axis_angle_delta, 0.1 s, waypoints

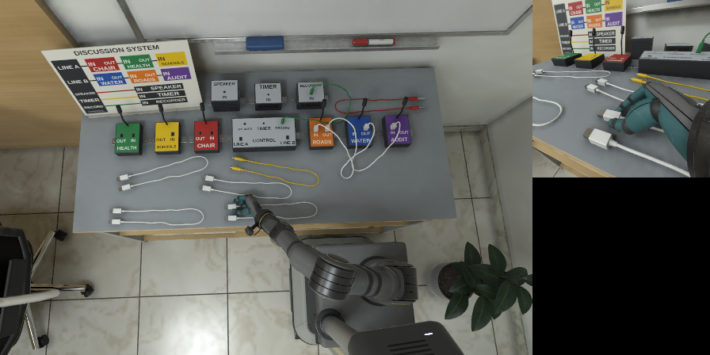R 315 442 11, 1 74 -67, 100 -1 0, 5, tips 13 27 105, 13 52 106, 5 37 57. Base. Camera 113 365 1280, 23 -2 -97, -4 -100 2

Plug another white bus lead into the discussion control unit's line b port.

position: 2.2 -1.6 3.8; rotation: -1.00 -0.03 0.00 8.2; gripper: 0.0; thumb: 0.0 0.8 -0.2; index: 0.1 -0.6 -0.2; middle: 0.0 0.0 0.0
base: 0.0 -0.1 0.0
